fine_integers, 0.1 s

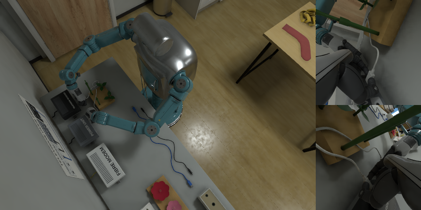R 607 -134 842, 34 3 -94, -19 98 -4, 3, tips 20 35 107, 19 59 108, 6 46 63. L 611 -5 843, 45 -6 -89, 11 99 -1, 5, tips 21 -32 107, 19 -60 108, 6 -45 63. Base. Camera 584 560 2182, -27 -27 -93, -80 60 6
60659,-13381,84163,-2836,27818,-72,255,2006,3460,10666,1866,5870,10840,640,4561,6276,61099,-531,84338,1398,26672,-543,464,2056,-3249,10676,1867,-5952,10825,631,-4474,6293,0,0,0

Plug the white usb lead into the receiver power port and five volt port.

60594,-13288,84162,-2411,27888,-4,0,2054,5836,9072,2326,3657,9139,643,4558,6241,61130,-567,84349,1073,26581,-354,0,1982,-5533,9184,2296,-3756,9227,630,-4520,6258,0,0,0
